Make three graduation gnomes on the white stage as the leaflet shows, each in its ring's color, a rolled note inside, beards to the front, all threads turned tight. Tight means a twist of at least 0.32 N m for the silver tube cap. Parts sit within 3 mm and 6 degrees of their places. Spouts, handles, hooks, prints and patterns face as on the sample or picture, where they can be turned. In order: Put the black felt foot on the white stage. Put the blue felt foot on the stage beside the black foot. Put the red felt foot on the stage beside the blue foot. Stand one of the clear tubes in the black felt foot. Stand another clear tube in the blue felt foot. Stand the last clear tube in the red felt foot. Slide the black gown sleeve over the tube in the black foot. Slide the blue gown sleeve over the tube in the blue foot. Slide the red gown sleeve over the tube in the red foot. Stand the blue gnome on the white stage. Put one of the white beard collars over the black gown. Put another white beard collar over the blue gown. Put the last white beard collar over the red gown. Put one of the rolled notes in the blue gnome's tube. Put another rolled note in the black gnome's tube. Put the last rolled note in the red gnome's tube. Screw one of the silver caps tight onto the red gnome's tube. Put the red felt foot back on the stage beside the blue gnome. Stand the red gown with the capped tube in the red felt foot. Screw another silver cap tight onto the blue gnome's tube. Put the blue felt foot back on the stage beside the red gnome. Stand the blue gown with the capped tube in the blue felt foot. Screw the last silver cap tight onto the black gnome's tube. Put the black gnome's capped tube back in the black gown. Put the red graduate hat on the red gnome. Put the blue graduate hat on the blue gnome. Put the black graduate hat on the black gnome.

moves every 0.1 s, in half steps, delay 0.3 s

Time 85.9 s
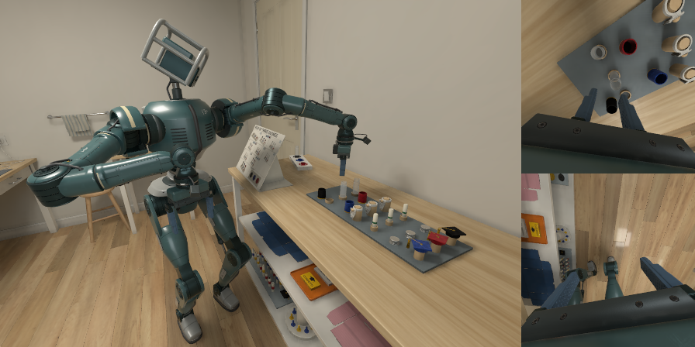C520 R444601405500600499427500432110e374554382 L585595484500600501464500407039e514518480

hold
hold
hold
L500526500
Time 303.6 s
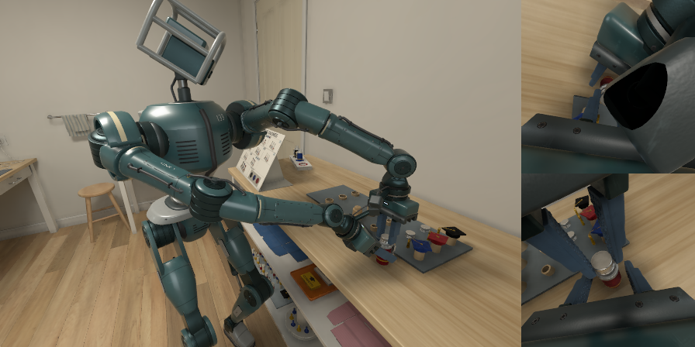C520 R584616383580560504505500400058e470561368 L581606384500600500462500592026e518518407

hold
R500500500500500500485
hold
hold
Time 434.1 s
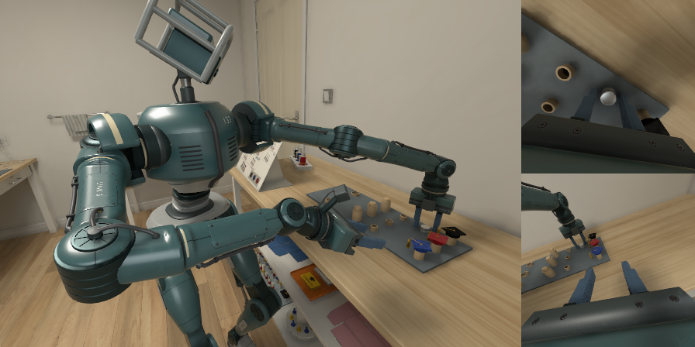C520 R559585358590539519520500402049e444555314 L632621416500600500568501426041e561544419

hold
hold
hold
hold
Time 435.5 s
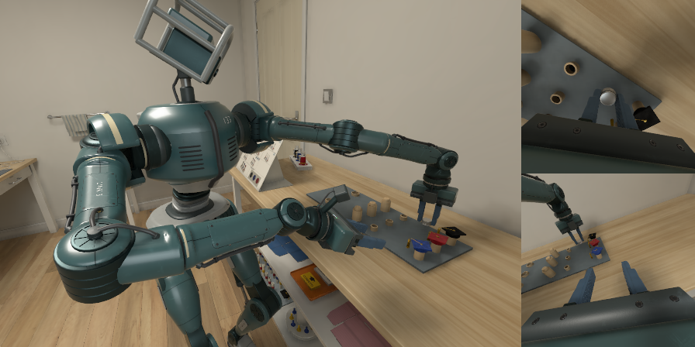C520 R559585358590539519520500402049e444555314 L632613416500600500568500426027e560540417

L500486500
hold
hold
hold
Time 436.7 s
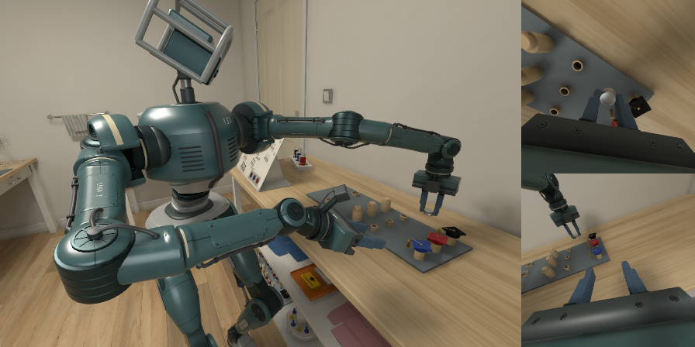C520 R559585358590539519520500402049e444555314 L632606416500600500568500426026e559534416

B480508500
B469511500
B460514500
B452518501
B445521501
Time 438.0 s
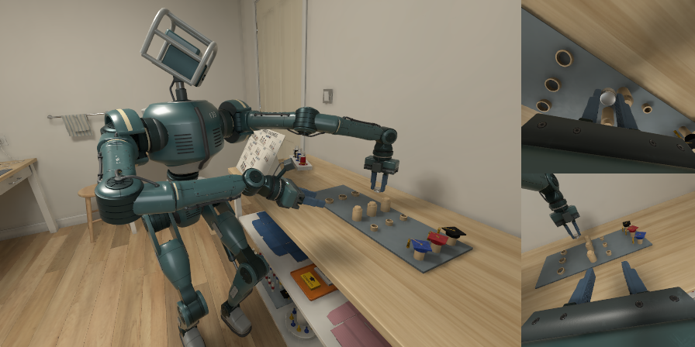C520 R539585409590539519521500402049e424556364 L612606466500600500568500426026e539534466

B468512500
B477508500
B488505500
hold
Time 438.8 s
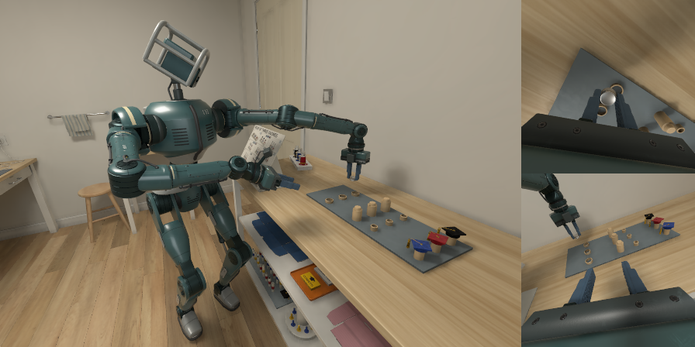C520 R527584437590539519521500402049e412556392 L600605494500600500568500427026e527534494

hold
hold
L497478510
L493458525
L482452558
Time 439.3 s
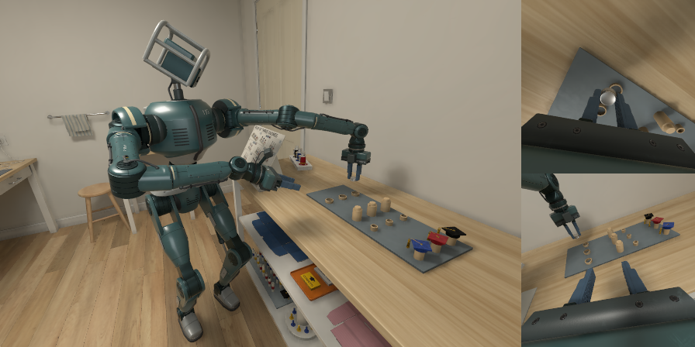C520 R528585436590539519521500402049e413555392 L600606494500600500568500427026e527534494

L471460593e492450497
L466472615e493452505
L463482622e504462517
L463490624e509468525
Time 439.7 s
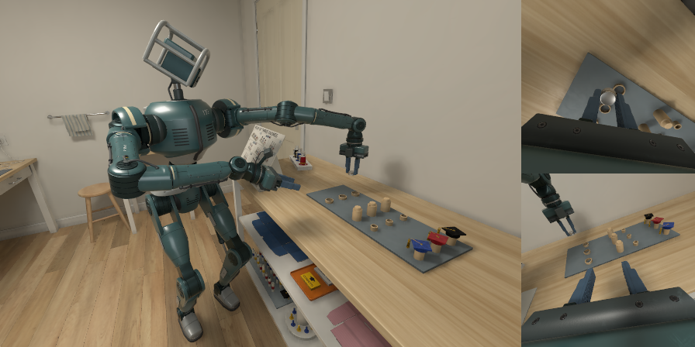C520 R528585436590539519521500402049e412555392 L599599500500600500568500427026e526528492

L463492626e516474534
L463492626e519478541
L463492624e520480547
L463490624e523482556
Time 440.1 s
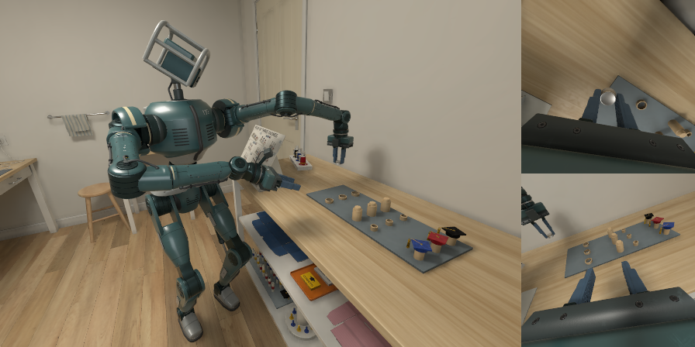C520 R528585436590539519521500402049e412555392 L591594526500600500568500427026e526519495

L463492624e522486561
L465492624502500498500e521488565
L465492624504500497500e519488567
L463490624507500495500e515488567
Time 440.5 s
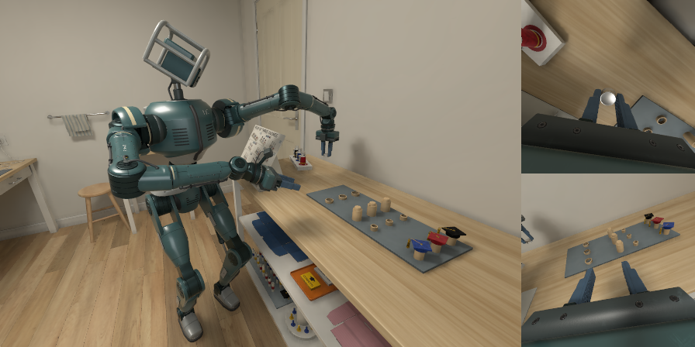C520 R528585436590539519521500402049e412555392 L584592552500600500568500427026e530515505

L463490624509500491500e512492564
L465492624512500489500e509494566
L465492624514500488500e505492565
L465492624514500486500e503492571
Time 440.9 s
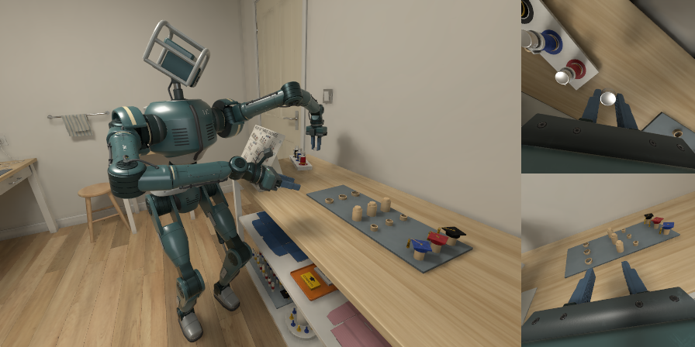C520 R528585436590539519521500402049e412555392 L576590579502600502568500426026e534512520

L465490624514500486500
L465492622514500486500
L466494619514500486500
L470502601512500487500
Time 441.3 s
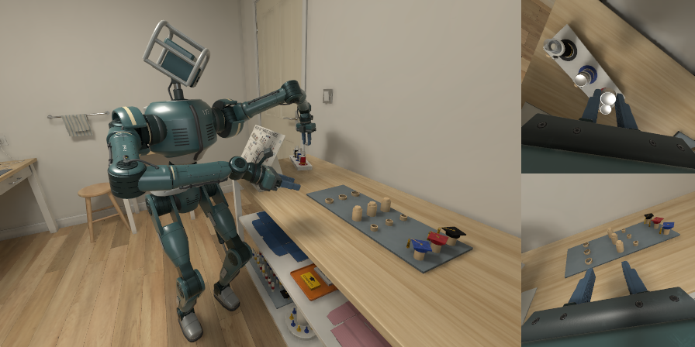C520 R528585436590539519521500402049e412555392 L569589606512599511568500426026e536510535

L477510578510500489500e490506557
L488522545509500493500e493504535
L496528518505498495500
L499518504
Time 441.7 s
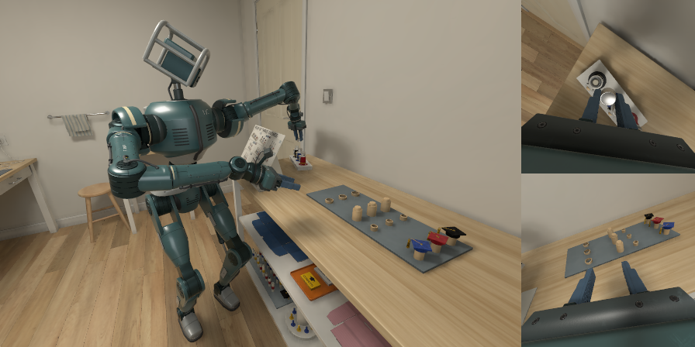C520 R528585436590539519521500402049e412555392 L562588631521596519568500426026e535512551

hold
hold
hold
hold
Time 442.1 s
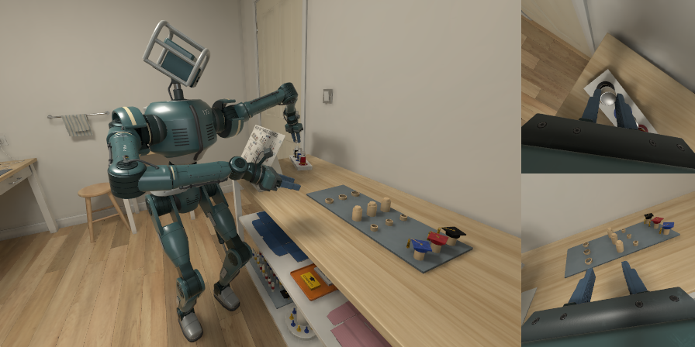C520 R528585436590539519521500402049e412555392 L560592637525594523568500427026e534512556

hold
hold
L503500496
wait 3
L495514495
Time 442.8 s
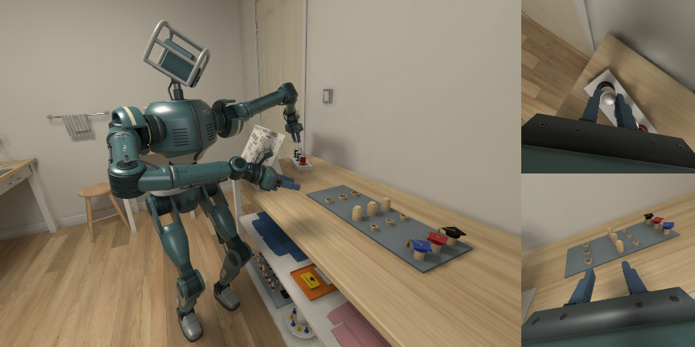C520 R528585436590539519521500402049e412556392 L560592637525594523568500427026e534512556

L491526489
L493524491502502500500
L498514498
L502506502500500500500
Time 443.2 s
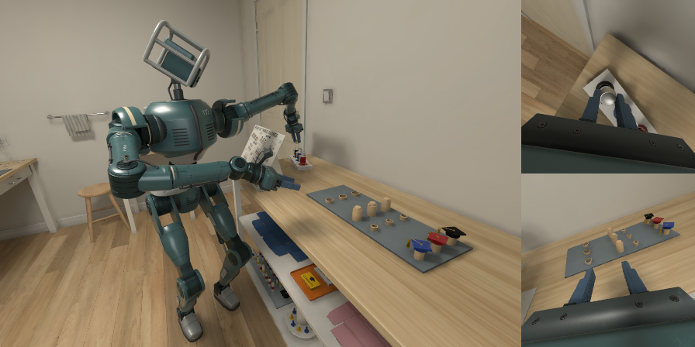C520 R528585436590539519521500402049e413556392 L560593636525594523568500427026e534512556

L503502504
L503500504
L505500505498500502500
L505500505491500509500
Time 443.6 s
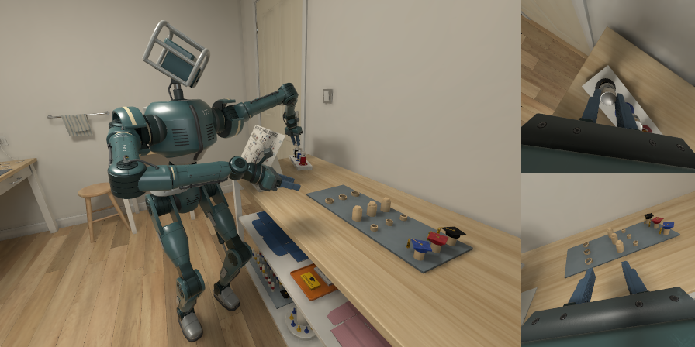C520 R528585436590539519521500402049e412555392 L559597635525594524568500426026e534513556

L504502503483500518500
L502504502481500522500
L500504500479500521500
L500506500477500523500
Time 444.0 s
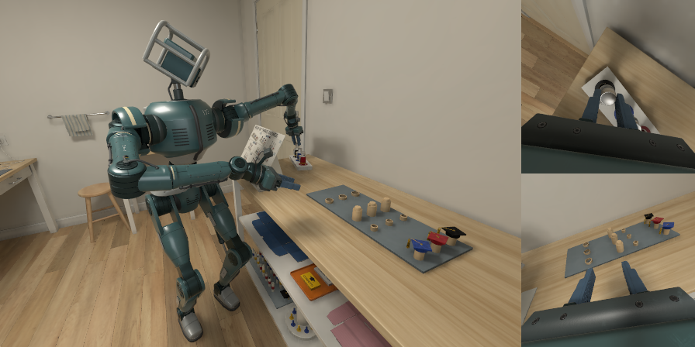C520 R528585436590539519521500402049e412555392 L560597636523595521568500426026e534515558

L500510500479500521500
L498510498486500514500
L499512496
L500514498
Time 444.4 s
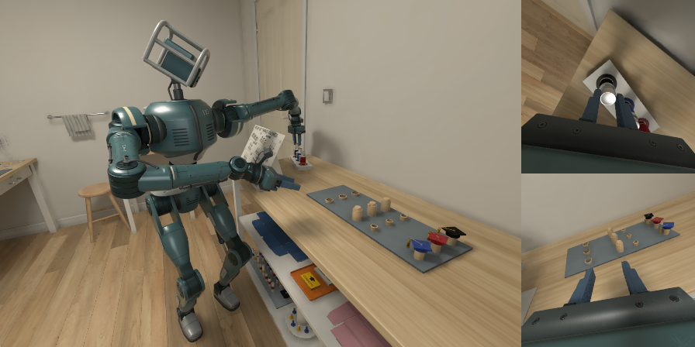C520 R528585436590539519521500402049e412555392 L560597636506600506568500426026e533522565

L500516498
L500516498
hold
hold
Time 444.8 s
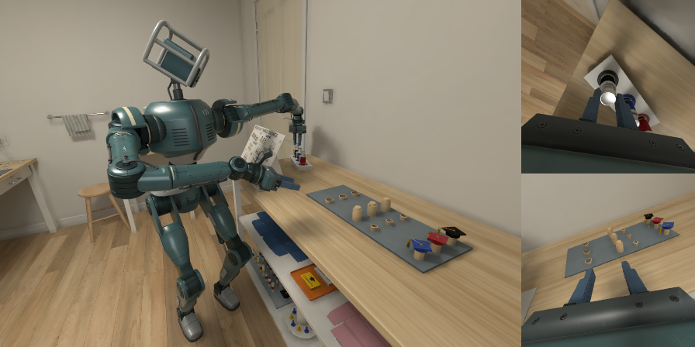C520 R527585436590538519521500402049e412556392 L560597636499600501568501426026e532525569

hold
L500508500
L500500500
L500498498
hold
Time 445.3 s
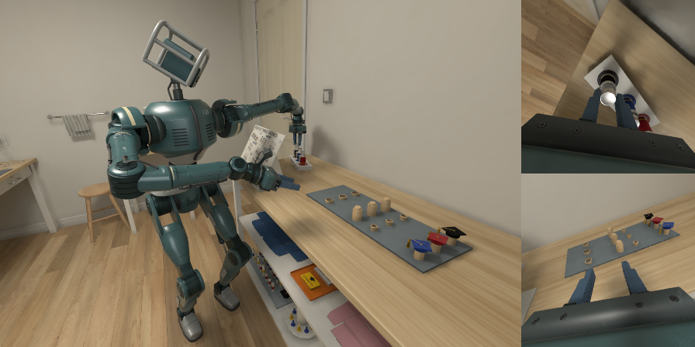C520 R527585436590538519521500402049e412556392 L560597636499600501568501426026e532525569

L500496498
L500492500
L502480500
L502468498
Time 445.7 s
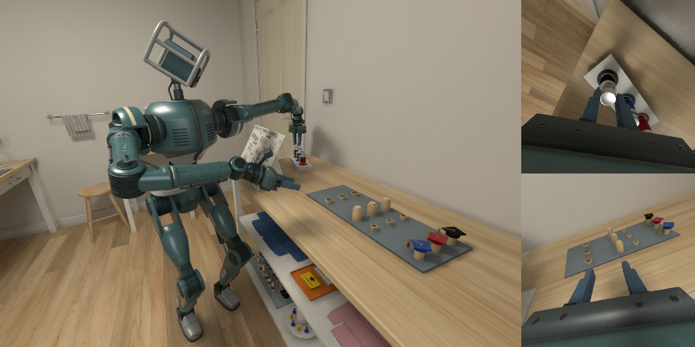C520 R528585436590539519521500402049e413556392 L560597636500600500568500426026e532524569

L500476498
hold
L500500502
hold
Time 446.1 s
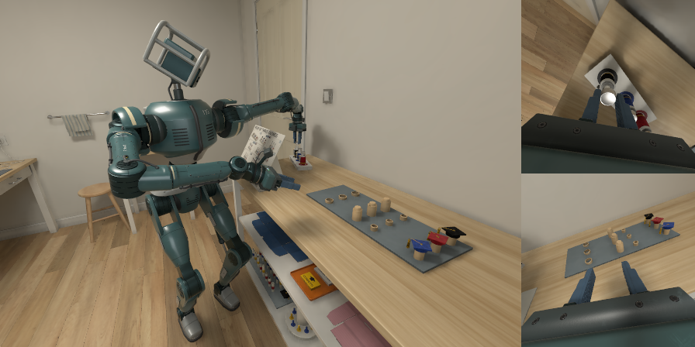C520 R528585436590539519521500402049e413555392 L560593636500600500568500426026e533523568

L500500500
L502500500505500495500
L502500500510500489500e505480478
L502500500514500484500
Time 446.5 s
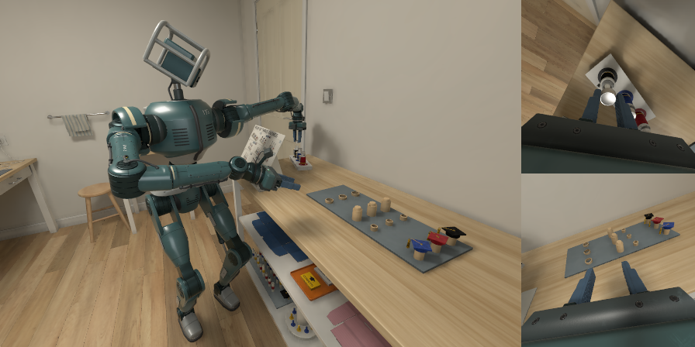C520 R528585436590539519521500402049e412555392 L560592636500600500568500426026e533523568

L502500500519500480500
L500500500523500477500
L500500500523500477500
L500500500519500482500
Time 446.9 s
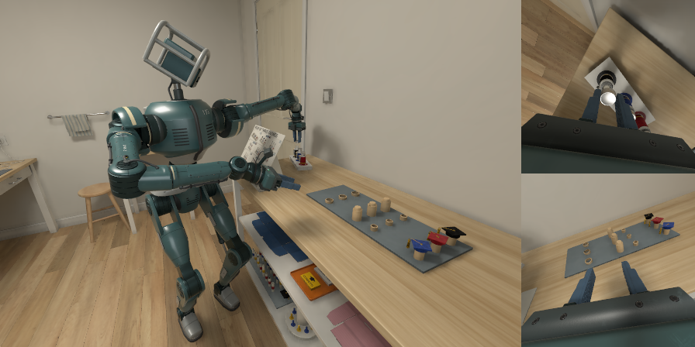C520 R528585436590539519521500402049e412555392 L560592636507600506568500426026e534519564

L502500502512500489500
L502500500505500495500
hold
hold
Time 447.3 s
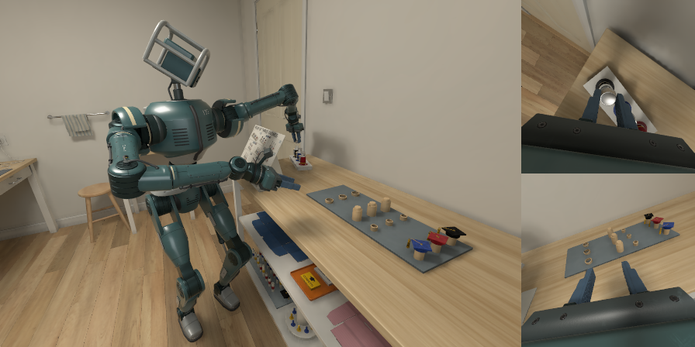C520 R528585436590539519521500402049e413556392 L560592636523595521568500426026e535514556

hold
hold
L492514499
L486526496e497496508
L490524497
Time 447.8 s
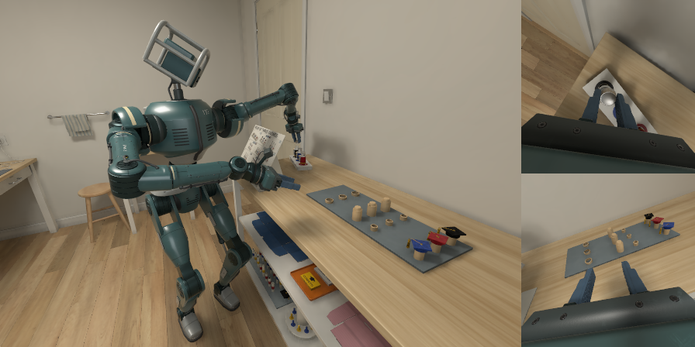C520 R528585436590539519521500402049e412555392 L561592636525594523568500426026e534513555

L498514500
L502508502
L503502504
L505500505
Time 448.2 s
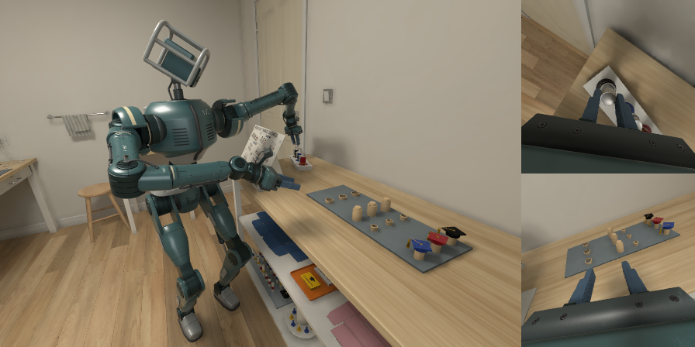C520 R528585436590539519521500402049e412555392 L559596635525594523568500426026e534512556

L505500505
L506502503491500507500
L504502503483500518500
L502502502479500523500
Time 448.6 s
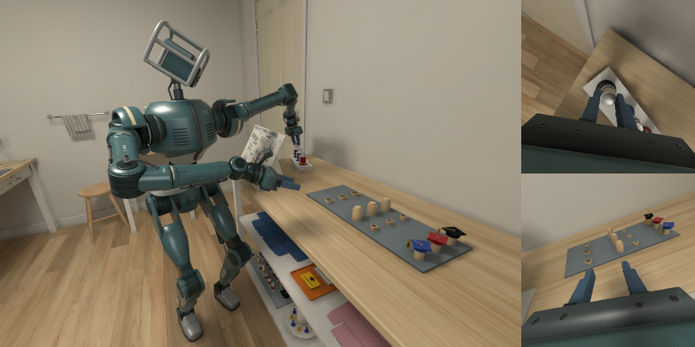C520 R528585436590539519521500402049e412555392 L560596636525594523568500426026e534513557

L500504502479500523500
L500506500479500521500
L498506500479500521500
L496506497486500514500
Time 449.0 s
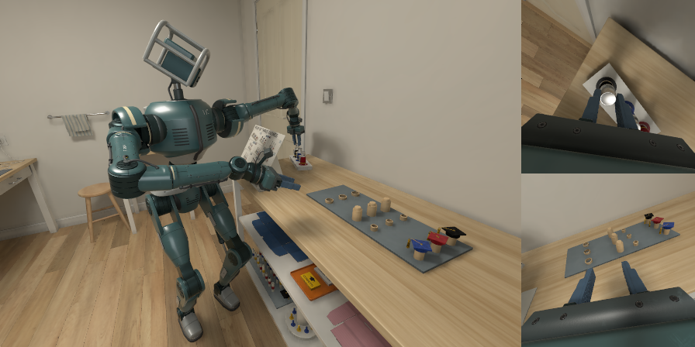C520 R528585436590539519521500402049e412555392 L560597637512599512568500426026e534518561

L494508497
L499508496
L500506498
hold
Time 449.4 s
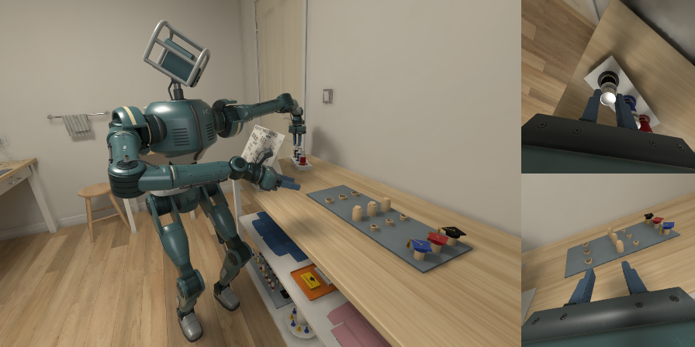C520 R528585436590539519521500402049e412555392 L560598636500600500568500426026e532525570

hold
L500502500
hold
hold
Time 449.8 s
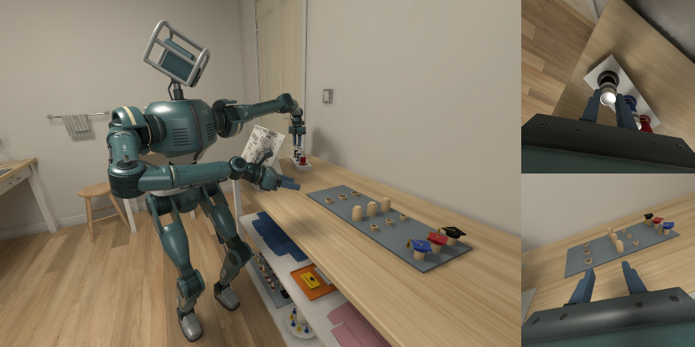C520 R528585436590539519521500402049e412555392 L560599636500600500568500426026e532525569

L500496500
L500488500
L500482500
L500478500
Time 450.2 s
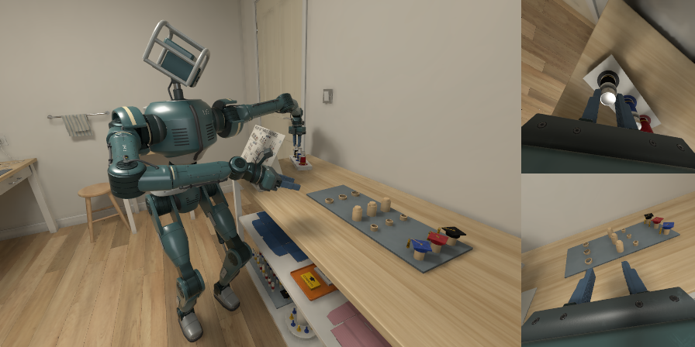C520 R528585436590539519521500402049e412555392 L559599636500600500568500426026e532525569

L500478500
L500480500
L500488500
hold
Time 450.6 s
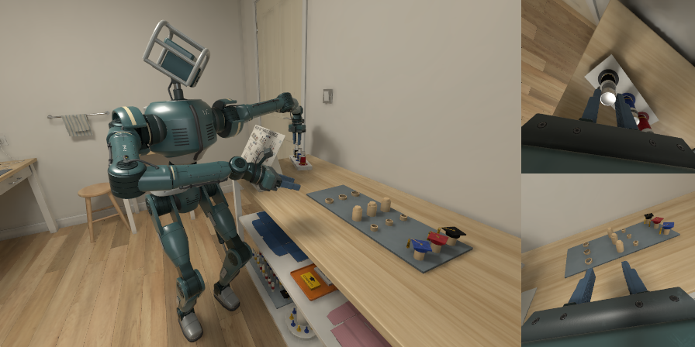C520 R528585436590539519521500402049e412555392 L559595636500600500568500426026e532524569

hold
L500474500
L500446500
L500428498e497474492
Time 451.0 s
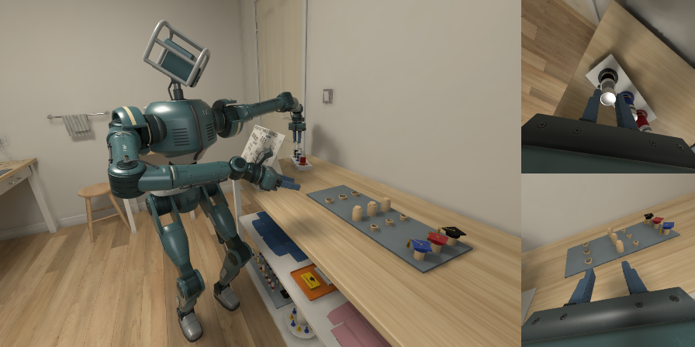C520 R528585436590539519521500402049e412555392 L559593636500600500568500426026e532523568

L503426496e495470491
L512436483
L525452465
L545468435
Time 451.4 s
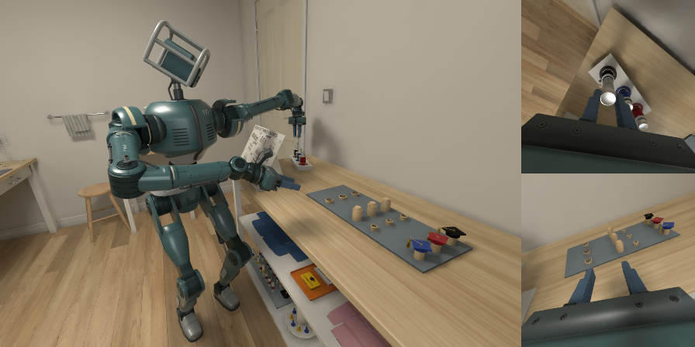C520 R528585436590539519521500402049e412556392 L559582636500600500568500426026e532520567

L561478409
L567486392e515484419
L565492390e511488419
L562494387e509494420
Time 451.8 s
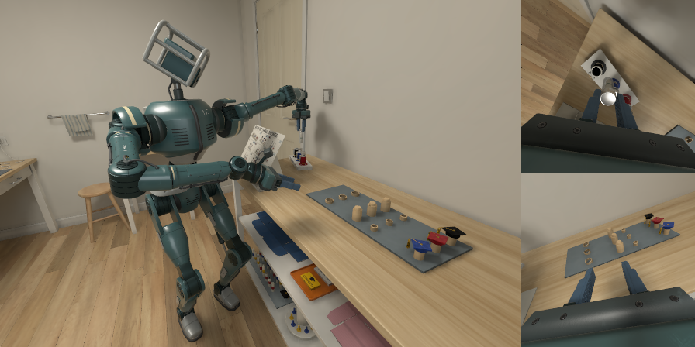C520 R528585436590539519521500402049e412555392 L566572626500600500568500426026e534515560

L558498385e506500422
L556500382e502504424
L552500382e498502427
L546500381e493502428
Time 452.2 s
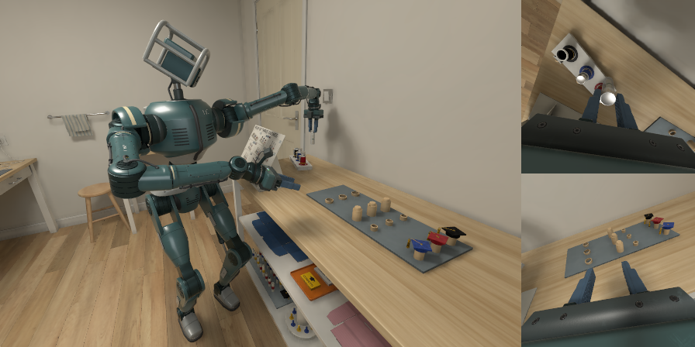C520 R528585436590539519521500402049e413555392 L580570602500600500568500426026e536513543

L543500379e491506430
L539502376500494500500e489508432
L533502375500486500500e487508434
L527504374500474500500e484512435
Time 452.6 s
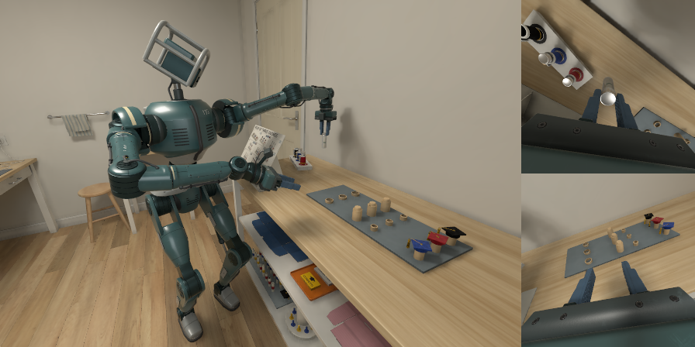C520 R528585436590539519521500402049e413556392 L590571576500600500568500426026e536514527

L523502374498464500500e480514437
L517504371498454500500e480512441
L513504371500448500500
L505504372500444500500
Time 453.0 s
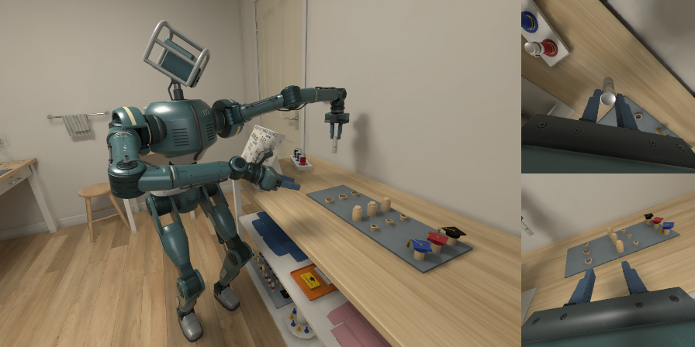C520 R528585436590539519521500402049e413556392 L597571549500600501577501437026e533516512

L499502373500442500500
L493502372500440500500
L487502373500438500500e468508451
L481504372498436500500e464504453
